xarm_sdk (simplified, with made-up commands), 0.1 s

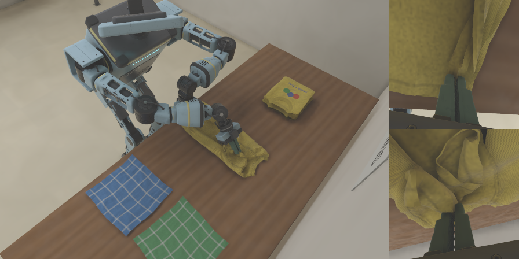R 759 4 828, 65 -1 -76, 7 100 4, 4. L 439 -15 803, 4 -14 -99, -3 -99 14, 2. Base. Camera 1061 -679 1903, -39 47 -79, 74 67 4
right.set_servo_cartesian([758.5, 4.5, 827.7, 176.9, 40.1, 174.1])
right.set_gripper_position(30)
left.set_servo_cartesian([438.5, -15.3, 802.8, 172.0, -2.8, -1.4])
left.set_gripper_position(18)
base.move(0.0, 0.0, 0.0)

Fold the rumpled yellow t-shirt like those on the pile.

right.set_servo_cartesian([758.3, 5.9, 827.7, 176.9, 40.1, 174.1])
right.set_gripper_position(138)
left.set_servo_cartesian([438.5, -11.7, 802.9, 172.0, -2.8, -1.4])
left.set_gripper_position(111)
base.move(0.1, 0.2, 0.0)
